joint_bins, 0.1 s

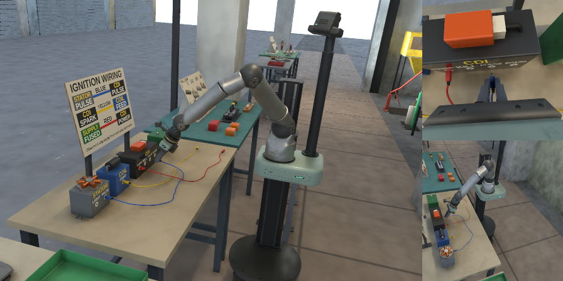R joints 28 40 -36 105 17 18 22, 330 -529 894, 0 -49 -87, -100 0 0, 11. Torso joints 496. Camera 1723 100 1585, -90 -25 -36, -29 96 6

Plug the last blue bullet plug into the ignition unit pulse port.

129 128 128 127 128 128 128 0 128
